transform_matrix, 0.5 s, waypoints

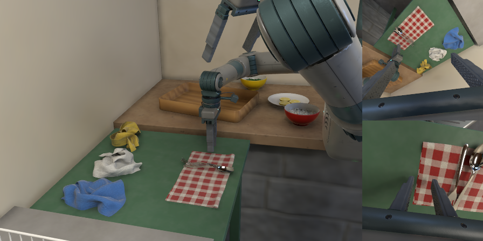R 507 -177 41, 0 1 -100, 0 100 1, 40. L 388 174 492, 39 -27 -88, 58 82 0, 128. Base. Camera 241 1066 694, 27 -88 -39, -96 -28 -4
right matrix: -1.000 -0.005 -0.004 0.507 -0.005 1.000 0.005 -0.177 0.004 0.005 -1.000 0.041; gripper: 0.040
left matrix: -0.720 0.577 0.385 0.388 0.507 0.817 -0.275 0.174 -0.473 -0.003 -0.881 0.492; gripper: 0.128
base: 0.000 0.000 0.000

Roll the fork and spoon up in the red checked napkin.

right matrix: -1.000 -0.004 -0.002 0.508 -0.004 0.999 0.041 -0.180 0.001 0.041 -0.999 0.010
left matrix: -0.721 0.577 0.385 0.388 0.507 0.817 -0.275 0.174 -0.473 -0.003 -0.881 0.491
